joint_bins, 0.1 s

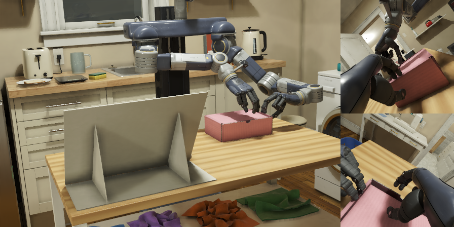R joints 16 88 -95 89 43 -64 88, 577 41 108, 15 21 -97, 99 2 16, 48, tips 15 16 124, 24 79 125, 6 80 125, -10 40 66, -22 39 59. L joints 34 54 -47 42 119 -95 -95, 553 144 70, 0 -72 -69, 0 69 -72, 31, tips 15 -26 124, 24 -72 126, 7 -72 126, -10 -40 66, -21 -39 59. Torso joints 484. Base. Camera 1949 -870 494, -90 37 -23, 39 92 -5

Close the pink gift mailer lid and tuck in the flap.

137 133 131 131 143 131 105 25 128 121 129 128 130 129 128 130 129 128 128 129 128 128 129 129 128 128 131 127 128 131 57 128 126 127 128 130 128 128 129 128 128 128 127 128 128 127 128 128 128 128
